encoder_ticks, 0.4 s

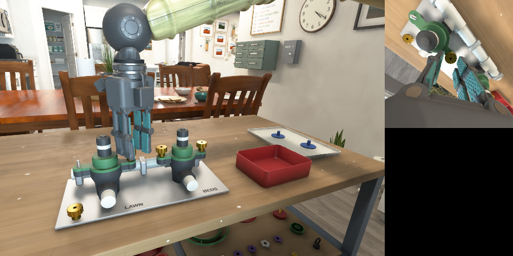R joints 115 -4 66 88 117 68 63, 648 286 919, 0 0 -100, 32 -95 0, 31. Torso joints 566. Camera 221 424 1105, 79 -53 -31, -55 -83 4
3352,2006,2802,3050,3385,2820,2760,31,566

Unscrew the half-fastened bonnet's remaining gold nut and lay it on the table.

3398,1967,2744,3034,3462,2771,3203,19,566
